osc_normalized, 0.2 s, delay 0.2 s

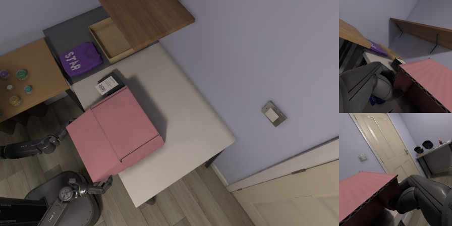R 494 -163 57, 93 29 -23, 33 -93 15, 0, tips 14 30 104, 21 43 105, 6 41 105, -8 36 47, -18 35 43. L 493 176 55, 91 -36 -21, -38 -92 -9, 6, tips 12 -25 105, 19 -44 105, 5 -44 105, -9 -36 47, -18 -35 43. Base. Camera 655 -450 1169, 22 34 -91, 84 -55 0

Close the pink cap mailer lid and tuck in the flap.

[-0.003, 0.000, 0.001, 0.000, 0.000, 0.000, 1.00, 0.022, 0.006, -0.001, 0.000, 0.000, 0.000, -0.003, -0.020, -0.014, 0.000, 0.000, 0.000, 0.000, 0.000, 0.000, 0.014, 0.125, 0.229, 0.096, 0.060, 0.007, 0.56, 0.000, 0.000, 0.000, 0.000, 0.000, 0.000, 0.000, -0.009, 0.000, 0.000, 0.006, 0.022, -0.001, 0.009, 0.018, 0.000, 0.000, 0.000]
